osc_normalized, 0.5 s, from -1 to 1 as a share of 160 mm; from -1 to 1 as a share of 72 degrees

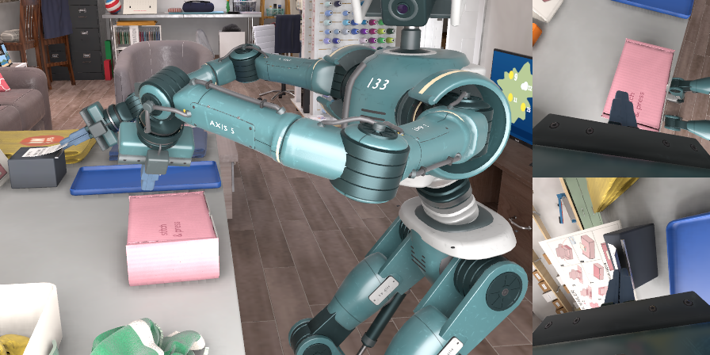R 718 -458 98, 90 -12 -43, -42 7 -90, 0. L 552 109 167, 14 -58 -81, -99 -3 -14, 0. Base. Camera 599 1063 485, -24 -92 -32, -97 25 0

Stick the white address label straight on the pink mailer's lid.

[-0.347, 0.195, 0.392, 0.007, 0.026, 0.007, 0.96, 0.000, 0.000, 0.000, 0.000, 0.000, 0.000, 1.00, 0.000, 0.000, 0.000]
